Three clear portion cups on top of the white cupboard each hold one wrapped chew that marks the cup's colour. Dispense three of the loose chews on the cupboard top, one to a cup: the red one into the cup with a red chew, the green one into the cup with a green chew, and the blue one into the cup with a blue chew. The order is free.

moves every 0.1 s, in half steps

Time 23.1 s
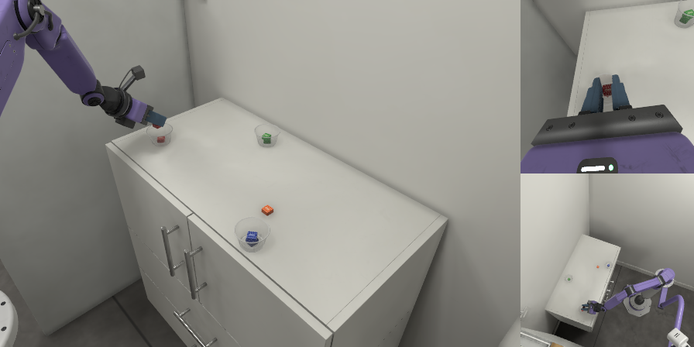C537 R434638487544566561581500441020e406546412

R501516514
R499530514
R499540510
R499534506
R500524502500500500504
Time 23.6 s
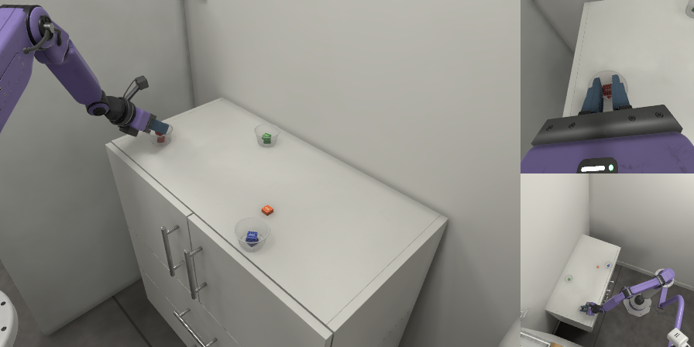C537 R434646490545566561581500441020e406554415

hold
hold
R500500500
hold
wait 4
R500488500
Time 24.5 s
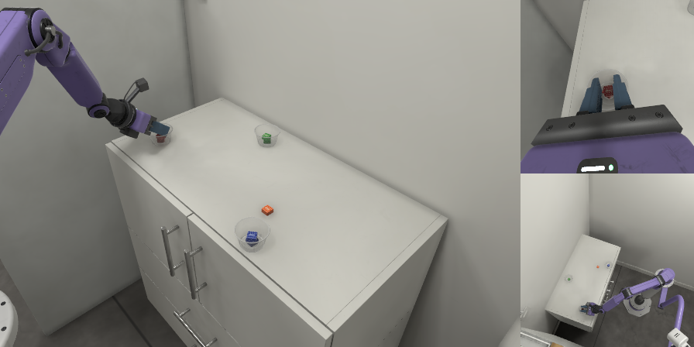C537 R434647490545566561581500441024e406555415

R498472500500500500536
R494448495
R489430487500500500540
R481422472500500500540e495426467
R472424459500500500530e492422461
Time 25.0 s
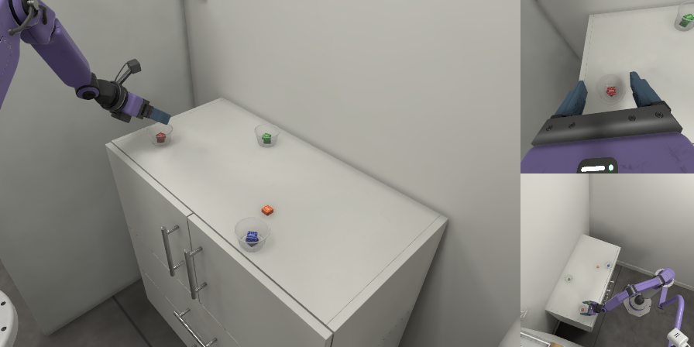C537 R431632487544566561581501441084e405541410

R469432453
R464444454
R471462465
R482478478
R493490489
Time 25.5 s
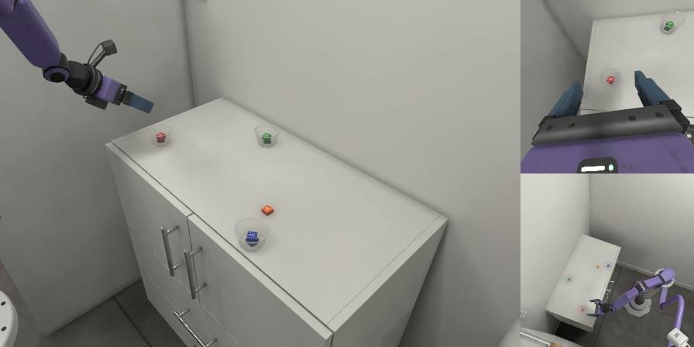C537 R424618476544566561581501441094e400527400

hold
hold
hold
hold
hold
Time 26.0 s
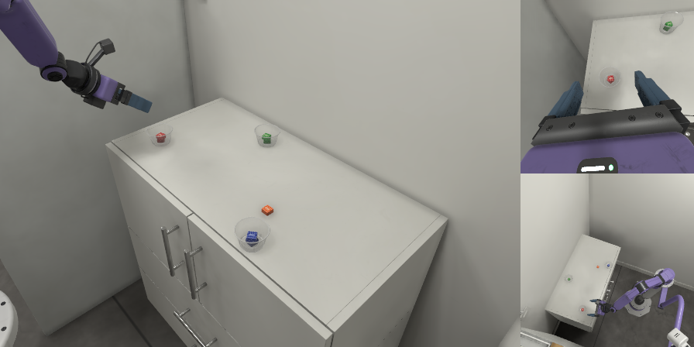C537 R423618476544566561581501441094e400527400

hold
hold
hold
hold
hold
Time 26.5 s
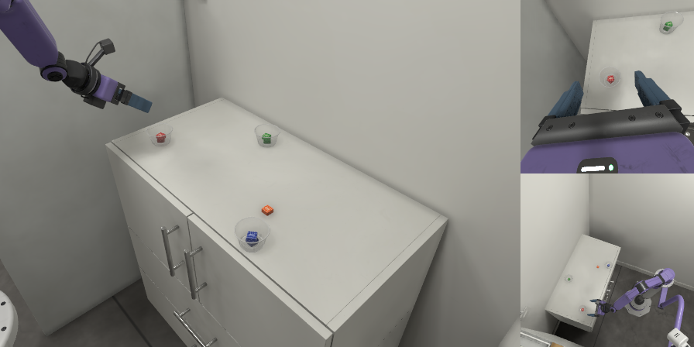C537 R423618476544566561581501441094e400527400

done
